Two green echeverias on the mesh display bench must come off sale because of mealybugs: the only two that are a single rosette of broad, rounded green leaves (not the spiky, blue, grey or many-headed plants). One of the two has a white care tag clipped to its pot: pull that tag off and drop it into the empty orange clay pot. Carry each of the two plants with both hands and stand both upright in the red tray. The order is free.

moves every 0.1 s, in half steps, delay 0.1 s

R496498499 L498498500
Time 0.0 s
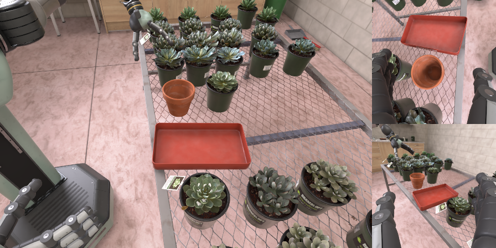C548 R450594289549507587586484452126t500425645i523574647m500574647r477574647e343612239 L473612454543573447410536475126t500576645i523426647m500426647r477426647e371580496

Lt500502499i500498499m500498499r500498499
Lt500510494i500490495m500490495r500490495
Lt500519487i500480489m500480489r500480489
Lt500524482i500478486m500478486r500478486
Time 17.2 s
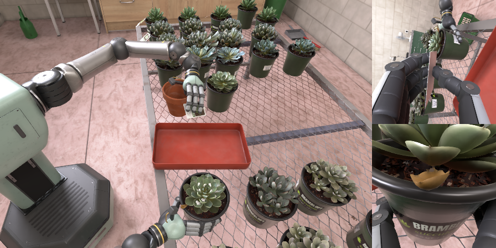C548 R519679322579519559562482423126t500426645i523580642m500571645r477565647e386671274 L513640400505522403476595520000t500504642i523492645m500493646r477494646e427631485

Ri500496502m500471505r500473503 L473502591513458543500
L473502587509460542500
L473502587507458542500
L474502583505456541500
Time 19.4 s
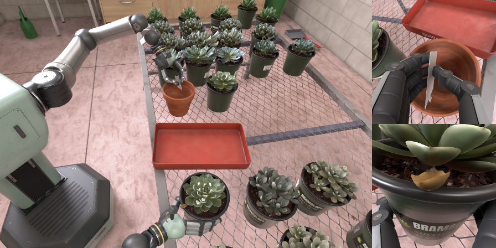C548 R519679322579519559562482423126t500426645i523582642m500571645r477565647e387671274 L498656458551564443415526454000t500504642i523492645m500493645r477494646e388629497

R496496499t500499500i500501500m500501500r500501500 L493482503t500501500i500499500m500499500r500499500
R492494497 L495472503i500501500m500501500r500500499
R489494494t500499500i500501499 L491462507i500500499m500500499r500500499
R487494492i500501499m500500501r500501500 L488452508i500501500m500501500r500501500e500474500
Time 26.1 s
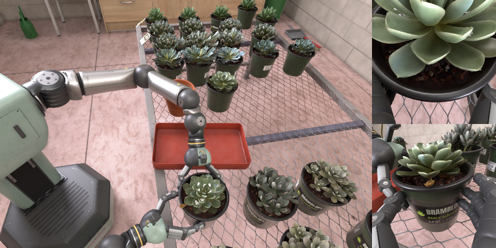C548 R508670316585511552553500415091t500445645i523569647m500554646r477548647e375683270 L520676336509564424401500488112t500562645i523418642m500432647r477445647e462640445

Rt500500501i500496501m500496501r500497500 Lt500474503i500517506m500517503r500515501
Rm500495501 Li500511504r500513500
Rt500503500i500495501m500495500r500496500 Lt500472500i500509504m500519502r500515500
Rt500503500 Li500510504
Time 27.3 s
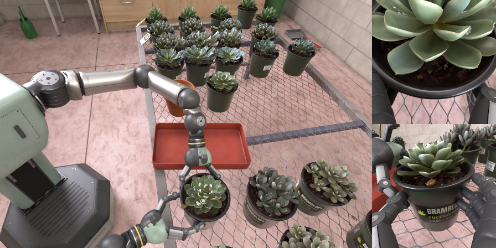C548 R509669316585511552552501414086t500447645i523567647m500551646r477545646e375683270 L520676336509564424401499487107t500558647i523424645m500434647r477448647e462639445

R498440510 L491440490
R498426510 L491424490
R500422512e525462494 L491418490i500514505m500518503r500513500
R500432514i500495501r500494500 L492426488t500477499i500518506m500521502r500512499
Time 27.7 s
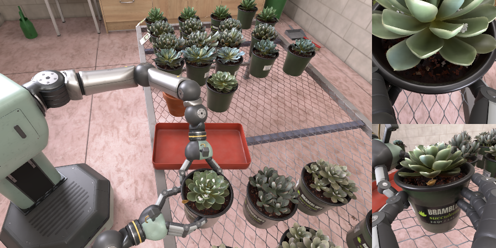C548 R509658315585511551551501414086t500447645i523566646m500551646r477547646e377679269 L520665337509564424401499487100t500553647i523425646m500436647r477453647e463636444

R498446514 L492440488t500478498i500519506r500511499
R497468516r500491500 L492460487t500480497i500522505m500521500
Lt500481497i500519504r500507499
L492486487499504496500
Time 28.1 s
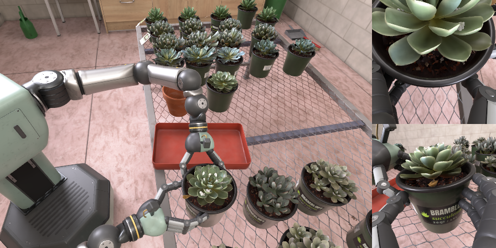C548 R509650315586511550550500414087t500448645i523567646m500553646r477549646e380674267 L520657337509565424401498486088t500547647i523427647m500441647r477462646e464632442

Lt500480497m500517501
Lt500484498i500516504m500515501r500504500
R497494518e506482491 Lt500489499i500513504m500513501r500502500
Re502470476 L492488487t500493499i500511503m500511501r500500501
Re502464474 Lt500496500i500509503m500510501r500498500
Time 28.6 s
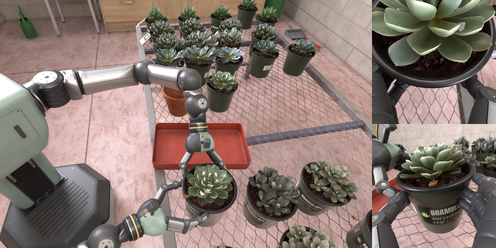C548 R509650315586511550550500414087t500448645i523567646m500553646r477549646e380673266 L520657337509565425401499486089t500547646i523427646m500440646r477462646e464632442

Re502464476 Lt500498500i500508502m500508501r500497500
R499494528e508468487 L494486497t500499500
R504492549e520482512 L499484518t500497500i500509503r500499500
R510488575e535490534 L505482543t500494500i500510503m500510501r500502500
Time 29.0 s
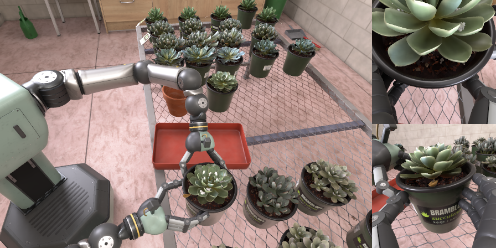C548 R509650317586511550550501414087t500448645i523568646m500553646r477549646e379667260 L520657338509565424401499486090t500548646i523427646m500440646r477459646e464632443

R517486594e543490548 L512478565t500492500i500511504m500512502r500503500
R519484607500492498500 L514478575t500490500i500513504m500513502r500504500
R518484609 L513478577499502496500
R518486609 L513480577
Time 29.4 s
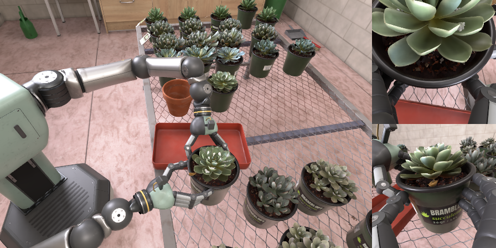C548 R514648334585511551551500414087t500448645i523567646m500553646r477549646e385666267 L525655356510565424401499486089t500547646i523426646m500440646r477460646e461631450

R516488608 L513482577
R517488606500492498500e540478565 L514482575498502498500e486478522
R519490607e539472567 L514484575t500491500e484472522
R517492606500492498500 L513484577499502496500t500492500m500512501r500502500e487474518
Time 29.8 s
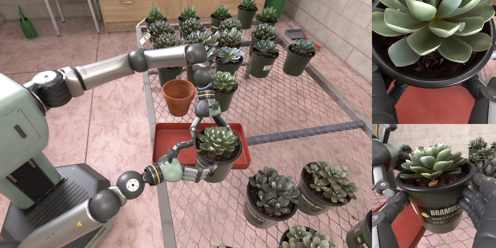C548 R519647353585511552552500415087t500448645i523567646m500553646r477549646e393664280 L529654375511565425401498484089t500547646i523427646m500440646r477461646e456628457

R516494608500490498500 L513488577499502496500e487472516
R517496604 L512490573499502496500e490472511
R514502598500492498500e526468575 L511496567499502496500e495480503
R512512585 L510506552499502496500t500494500i500511504m500511502r500501500e498488502
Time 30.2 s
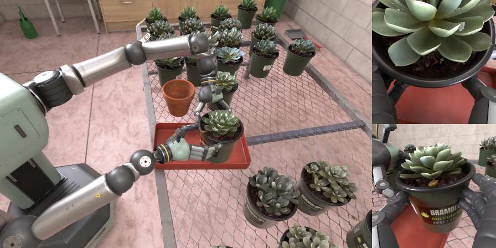C548 R524647372584511554554500416087t500448645i523567646m500553646r477549646e399659294 L534654395513565425402498482089t500547646i523427646m500440646r477460646e452622462

R506528564500492498500 L505520533e500498500
R501542545e504500539 L500534514e501508504
R497554530r500491501e501506529 L498548498t500492500i500512504m500512501r500502500
R494554521e499508520 L496550489499504496500t500491500i500513504m500513501r500503500
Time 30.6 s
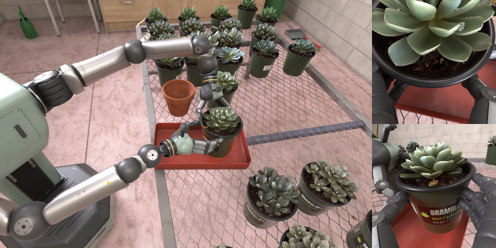C548 R526654381583511555555500416087t500448645i523568646m500553646r477549646e401658303 L536661404513565425402499481090t500547646i523426646m500440646r477460646e451622464

R493544517e499506518 L492540485
R493532517e501502518 L492526485
R493518517e503498519 L494512485
R493508515 L496504487t500492500
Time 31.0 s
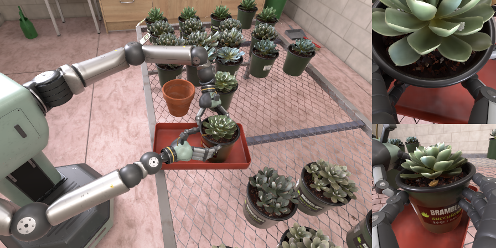C548 R527666382583511554555500416087t500448645i523568646m500553646r477549646e400661303 L536672404514565425402499481089t500547646i523427646m500440646r477460647e449626467

R490498512i500493502 L497494491i500512504m500512502r500502500
R490496511t500501500i500496501m500496501r500495500 L499494494t500496500i500506502m500506501r500501500
R492496511t500499500i500499500m500499500r500501500 Lt500499500i500499500m500501500r500499500
Ri500501500m500501500 Lt500499500m500499500
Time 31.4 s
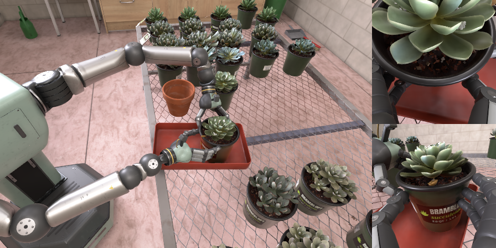C548 R526667381583511555555500417087t500448645i523568646m500553646r477549646e400661303 L536674404513564425402500482090t500548646i523428647m500441646r477461646e450626466

Rt500498500i500501500m500501500r500501500 Lt500500501i500498500m500498500r500498500
Rt500498500r500501500 Lt500501500i500499500r500498500
Rt500498500i500499501m500499500 Li500499500m500499500r500498500
Rt500495500i500502501m500502500r500503500 Lt500505500i500496498m500495500r500494500
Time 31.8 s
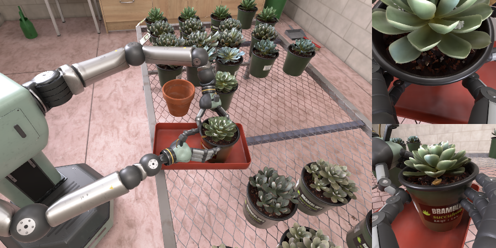C548 R526668382582511556556500417092t500447645i523572645m500557645r477553646e400662303 L536674404513564424402500483093t500549646i523424646m500438646r477459646e450626466

Rt500490500i500504501m500509501r500510500 Lt500515500i500492495m500492500r500486500
Rt500486500i500507499m500511501r500517500 Lt500521499i500489492m500489500r500482500
Rt500486500i500509496m500511501r500516500 Lt500518499i500486490m500490500r500476499
Rt500488500i500509495m500511500r500513500 Lt500516498i500489492m500491498r500480500
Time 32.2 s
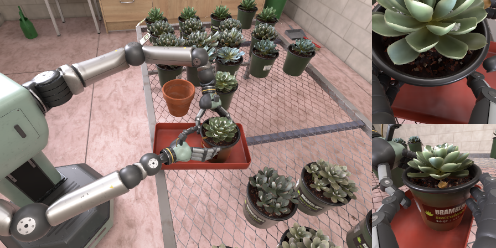C548 R525667383582511556557500418110t500439646i523578645m500567646r477563646e400661303 L536673403513564424401500483113t500561646i523418642m500430646r477447647e450626466

Rt500488498i500509493m500514497r500509498 Lt500511498i500490494m500492496r500483498
Rt500488496i500508494m500508497r500507497 Lt500513495i500490494m500491494r500486495
Ri500504496m500502498 Lt500511494i500491494m500491493r500489494
Rm500498499 Li500495497m500494496
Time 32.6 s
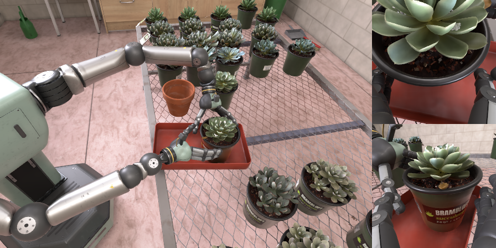C548 R525667383582511557557500418126t500422643i523589637m500582644r477578644e400661304 L536673403513564424401500483126t500579643i523402632m500417642r477422644e450626466

Ri500499500 Li500499499m500498499
Rt500498499i500498502 Lt500504498i500502501m500501501
R498498500i500497502 Lt500504498i500503502m500503502
Ri500497503 Li500503502m500502501
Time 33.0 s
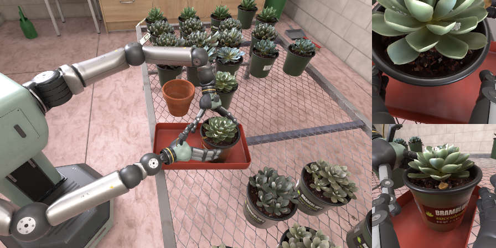C548 R525667383582511557557500418126t500418641i523589637m500580643r477580643e400661304 L536673403513564424401500483126t500584640i523400630m500414639r477416640e450626466

R498498500500500500500i500497502 Li500503501
Ri500497502 Li500503502
Rt500501501i500497502 Li500503502
Ri500497502 Lt500501499i500502501
Rt500502501i500497502 Li500503501
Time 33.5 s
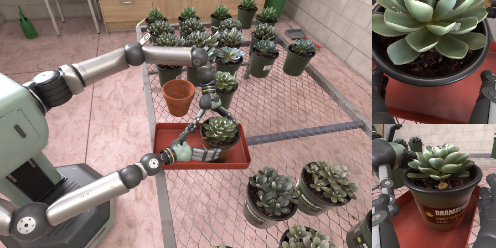C548 R526667383582511557557500418126t500417641i523585640m500580643r477580643e400661304 L536673403513564424401501483126t500586639i523405633m500416640r477416640e450626466

Ri500497502 Li500503502
R494496497i500497502 L497492504i500503502
R487496492t500502501 L494482511i500503502
R480494487 L493464519i500503502
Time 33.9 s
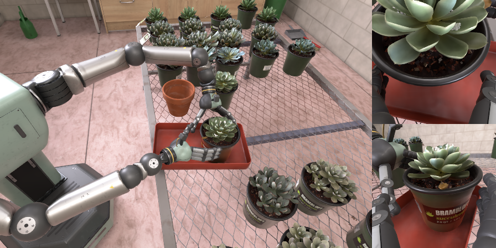C548 R525667383582511557557500418126t500418641i523581642m500580643r477580643e400661303 L536673404513564424401501483126t500586639i523408635m500416640r477416640e450626466

R474490484 L492440523i500503502
R471484481t500499500 L487426530498496500500t500502499i500501501m500498499r500498499
R469478479 L477426543496492499500i500501501
R467470480t500501500i500499500m500501499e490500460 L466434559494486499500t500504498i500498499m500495497r500495497
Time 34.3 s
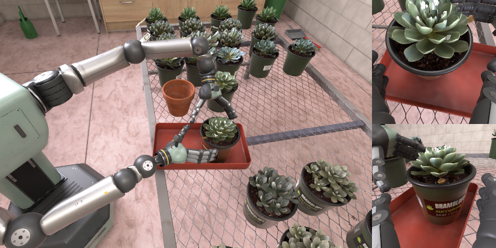C548 R521665379582511557557500418126t500419642i523580643m500580643r477580643e398664296 L535662409515563424402501482126t500587638i523411637m500416640r477416640e449623466

R467464480i500499501m500499501r500499501e492494460 L456440568490482496500t500504497i500498498m500495496r500495496
R473468479498500502500t500505503i500497502m500498502r500498502 L451444575488480496500t500501498i500500499m500498498r500498498
R485486483491502505500t500508503i500494503m500494503r500495503 L453448575488480496500t500504497i500497498m500496497r500496497
R494502485487502506500t500511503i500490503m500491503r500491503 L456452570488480496500t500501499i500499500m500500499r500499500
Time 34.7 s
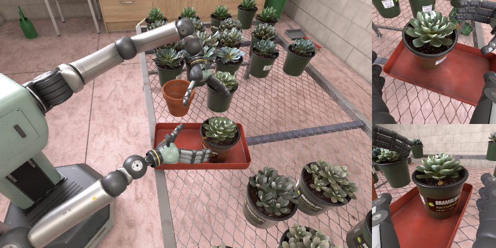C548 R514659375582512556557500418126t500420642i523579644m500580643r477580644e396664288 L527648424526558423405501469126t500590636i523410636m500411637r477411637e437627479

R498512488484502510500t500510501i500489501m500489502r500489502 L458452572488478496500t500504497i500496498m500497498r500496498
R500516488484504512500t500505500i500490500m500491501r500489501 L463450577490478496500t500502498i500498499r500499499
R500516490484504512500t500501500i500490500m500491501r500490500 L475456575496480499500t500505496i500495497m500494497r500495497
R502516490484502510500t500501500i500490500m500491500r500490500 L488462569502482502500t500507494i500493496m500492496r500493496
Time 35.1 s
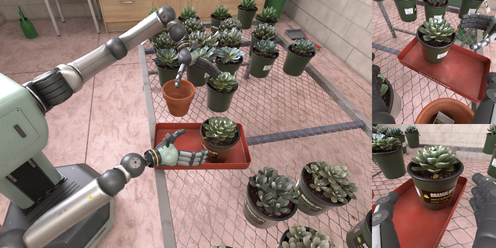C548 R514662372582523552555494417119t500431645i523566646m500568646r477567647e397660286 L518637441541550424412501453126t500593634i523407635m500409635r477408635e423633488

R502512490487502508500t500504500i500490500m500489500r500490500 L501470557504484503500i500495497m500494496r500493496
R499510492489502506500t500508500i500489500m500489500r500489500 L511480546505486505500
R499508494491502507500t500510500i500489500m500489500r500489500 L513486541507490505500r500499499
R499508494491500507500t500510500i500489500m500489500r500489500 L514490537507490505500
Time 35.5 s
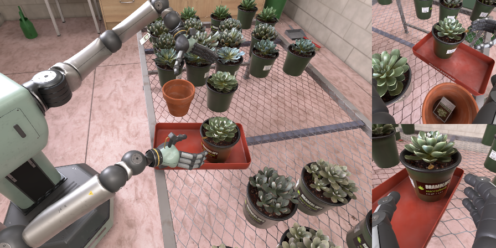C548 R514665370581534548554489417104t500434645i523554646m500556647r477555647e398656287 L519631455549553431418499442126t500599629i523401631m500402631r477401631e419624489

R499506494491500505500t500510499i500489500m500488500r500489500e509480508 L515490533507490505500
R499504496493502505500t500509499i500488500m500488500r500488500 L516496523507494505500
R498504498495502503500t500510499i500495500m500490500r500495500 L517502517507496505500e517456483
R500504498495500503500t500510500i500495500m500495500r500495500 L519504517509498506500e512450480
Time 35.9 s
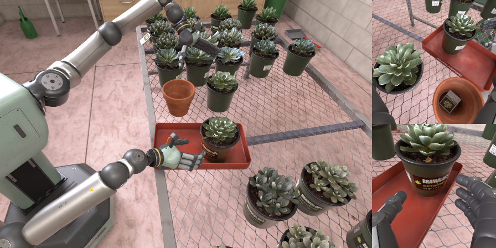C548 R515667368580540545554486417078t500446645i523541646m500542647r477541647e400653288 L523630462550559437422499438126t500599628i523401631m500402631r477401631e421615487

R499504496493500503500t500511500m500497500r500497500 L519502517509498506500
R499504496493502503500t500511500r500497500 L518504515507498505500
R499506496495502505500t500502500i500498500m500497500r500498500 L518504515507496505500
R499504496495500505500t500501500i500499500m500499500r500499500 L523504520509496508500
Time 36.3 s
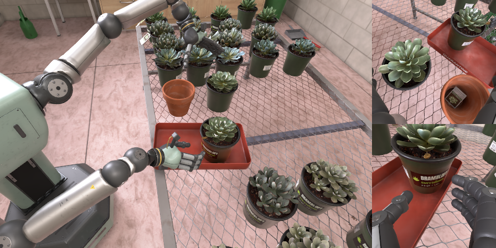C548 R515669368579544543554484417062t500457645i523536646m500537647r477537647e400651289 L527631465548565441423500437126t500599628i523401631m500402631r477401631e425604482

R499504494493500505500t500502500 L529504521511496508500
R499506494491502505500t500503500i500499500m500499500r500498500 L531508519513496508500
R499508496491502505500t500514498i500493499m500493499r500493499 L531510521512496510500
R499508496491502505500t500502500i500501500m500501500r500499500 L535508524512498510500
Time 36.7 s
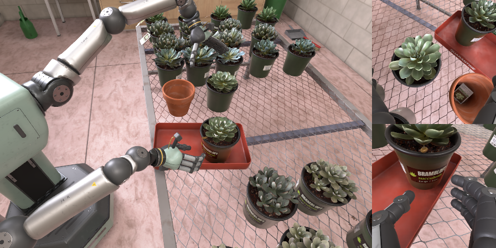C548 R515671366577549540554482417059t500459645i523536647m500536647r477536647e401649290 L534633470545572447424500435126t500599628i523401631m500402631r477401631e432594472

R501510494491502507500t500504500i500499500m500499500r500499500 L540508525514498511500
R501508494491500507500t500497500i500503500m500503500r500503500 L539510523514496511500
R498504498493500503500t500498500i500502500m500502500 L520506512
L501500504502498500500
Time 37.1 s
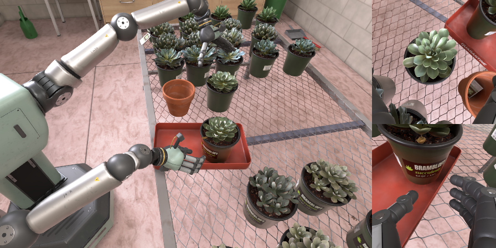C548 R516673366576555536554480418051t500464645i523534646m500534646r477533647e402646293 L542635474539580455425500434126t500599628i523401631m500402631r477401631e447595457

R496496499500500500500
L496498499
hold
hold
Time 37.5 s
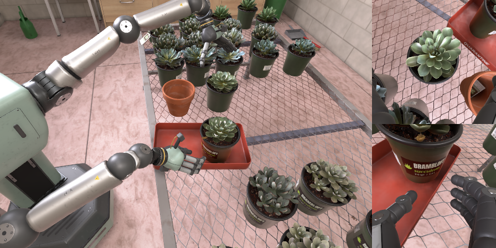C548 R516673365575556535554479418055t500463644i523535646m500535646r477535646e403646294 L544636475539581457426500433126t500599628i523401631m500402631r477401631e448596457

hold
hold
L494498499
L492498497
hold
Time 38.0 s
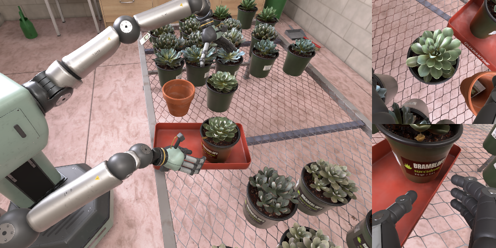C548 R516673365575556535554479418055t500463644i523535646m500535646r477535646e403646294 L544636476539581457426500433126t500599628i523401631m500402631r477401631e448596457

hold
L496498499
hold
R498506500
R500520500
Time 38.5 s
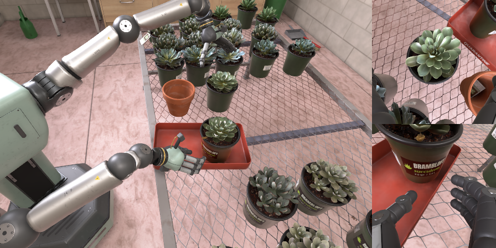C548 R516673365575556535554479418055t500463644i523535646m500535646r477535646e403646294 L544636475539581457426500433126t500599628i523401631m500402631r477401631e447595457

R504536501e499512508
R508546499e500514512
R509548497e500518514
R507546497e498520514
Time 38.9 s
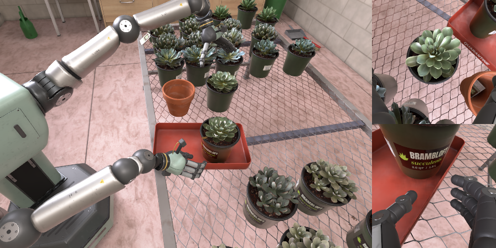C548 R517681365575556535554479418055t500463644i523535646m500535646r477535646e402648295 L544636475539581457426500433126t500599628i523401631m500402631r477401631e447595457

R504532487e499514506
R504514474
R504504464
R510500455
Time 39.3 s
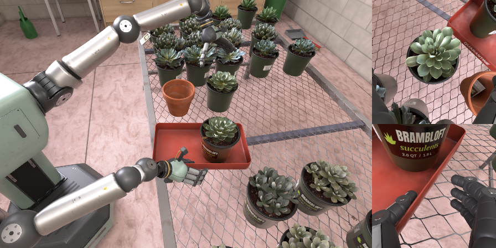C548 R519689362575556535554479418055t500462644i523535646m500535646r477535646e402652294 L544636475539581457426500433126t500599628i523401631m500402631r477401631e447595457

R515500444
R518500442
R518500440
R518500440t500502501
